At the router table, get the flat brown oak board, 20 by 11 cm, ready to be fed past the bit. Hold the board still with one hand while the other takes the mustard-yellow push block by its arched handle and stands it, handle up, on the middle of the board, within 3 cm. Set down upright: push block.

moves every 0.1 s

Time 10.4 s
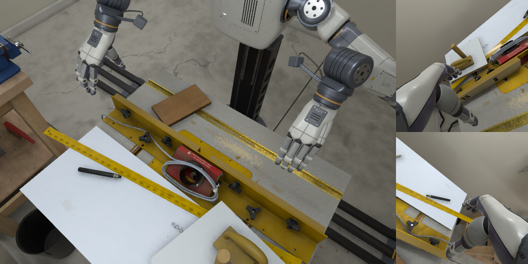C556 R436647392500600500440500420096t515488623i521606624m504606625r487607622l472604602e419623485 L559653340500600500560500580096t515512623i521394624m504394625r487393622l472396602e643646380

hold
B500496494
B500485479
B500473463
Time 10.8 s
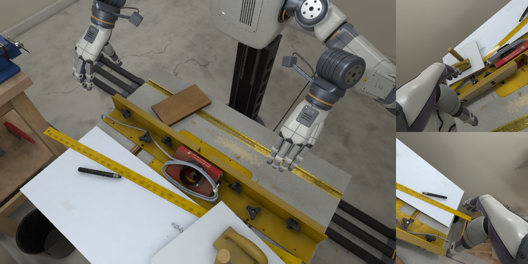C556 R431646398499600501437500422096t515488623i521606624m504606625r487607622l472604602e417623490 L551653342499600500563500578096t515512623i521394624m504394625r487393622l472396602e638646380

B501466454
B502468457
B502479472
hold
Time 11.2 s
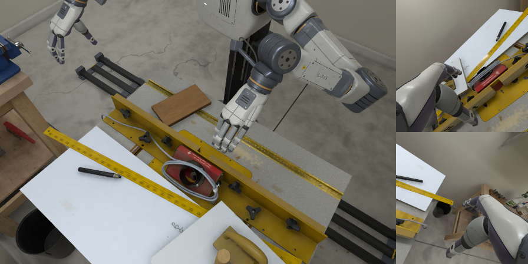C556 R407647422501600499429500430096t515488623i521606624m504606625r487607622l472604602e407623515 L522652353501600499571500570096t515512623i521394624m504394625r487393622l472396602e613646378

hold
hold
hold
hold
